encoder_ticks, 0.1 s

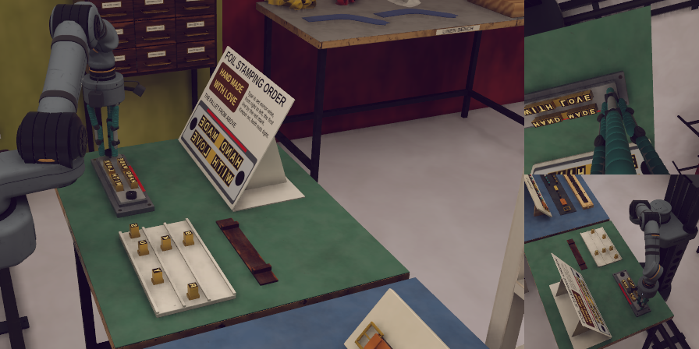R joints -5 -62 53 68 -20 70 -162, 402 441 42, 0 -1 -100, -49 87 -1, 23. Torso joints 737. Base. Camera 80 -1230 853, 37 81 -47, 91 -40 2
1995,1342,2656,2818,1826,2840,208,23,737,0,0,2048

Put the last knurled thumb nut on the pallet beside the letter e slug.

1997,1339,2659,2820,1828,2834,210,15,737,0,0,2048
